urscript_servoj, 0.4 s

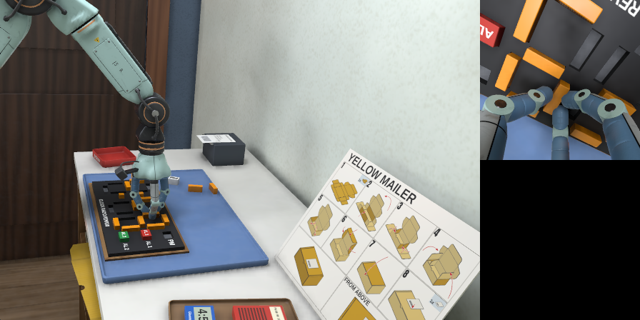R joints -3 18 113 -8 38 -92, 427 9 889, 3 -7 -100, -19 98 -8, 11, tips 0 -17 147, 8 6 146, -11 7 146. Torso joints 227. Base. Camera 417 -1121 1463, 18 92 -35, 98 -15 10
servoj([-0.0599, 0.3140, 1.9735, -0.1343, 0.6615, -1.5998])
rq_move(236)
set_thumb([0.000, -0.017, 0.147])
set_index([0.008, 0.006, 0.146])
set_middle([-0.011, 0.007, 0.146])
set_torso([0.227])
set_base([0.000, 0.000, 0.0000])

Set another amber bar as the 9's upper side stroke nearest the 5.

servoj([-0.0602, 0.3130, 1.9744, -0.1352, 0.6615, -1.5990])
rq_move(235)
set_thumb([0.000, -0.018, 0.147])
set_index([0.009, 0.007, 0.146])
set_middle([-0.012, 0.008, 0.146])
